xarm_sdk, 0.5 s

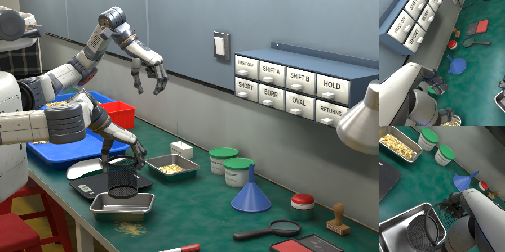R 327 175 145, 0 0 -100, 77 64 -1, 73, tips 15 1 125, 21 90 125, 4 90 125, -12 86 122, -28 88 110. L 365 319 328, 0 0 -100, -100 0 0, 31, tips 15 -23 124, 23 -70 125, 7 -70 125, -10 -40 66, -22 -39 60. Camera 905 -1350 722, -24 93 -28, 97 24 -2
right.set_servo_cartesian([327.0, 175.3, 144.9, -179.7, 0.0, 130.1])
right.set_gripper_position(649)
right.move_thumb(15.2, 1.3, 124.5)
right.move_index(21.2, 89.7, 125.3)
right.move_middle(3.7, 89.6, 125.1)
right.move_ring(-12.4, 85.5, 121.6)
right.move_little(-28.0, 87.8, 109.7)
left.set_servo_cartesian([365.5, 318.9, 328.3, 180.0, 0.0, -90.0])
left.set_gripper_position(278)
left.move_thumb(15.1, -23.5, 124.1)
left.move_index(23.5, -69.9, 124.9)
left.move_middle(6.7, -69.7, 124.9)
left.move_ring(-9.7, -40.2, 65.8)
left.move_little(-21.5, -39.2, 60.0)

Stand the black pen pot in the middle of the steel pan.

right.set_servo_cartesian([312.4, 181.8, 129.6, -179.4, -0.1, 130.3])
right.set_gripper_position(517)
right.move_thumb(15.0, 12.5, 124.8)
right.move_index(21.0, 82.8, 125.5)
right.move_middle(3.8, 85.1, 124.6)
right.move_ring(-12.4, 85.3, 121.6)
right.move_little(-28.0, 87.6, 109.7)
left.set_servo_cartesian([365.4, 318.7, 328.2, 180.0, 0.0, -90.0])
left.set_gripper_position(281)
left.move_thumb(15.2, -23.2, 124.1)
left.move_index(23.4, -70.0, 124.9)
left.move_middle(6.8, -69.9, 124.9)
left.move_ring(-9.7, -40.5, 66.1)
left.move_little(-21.2, -39.1, 59.3)
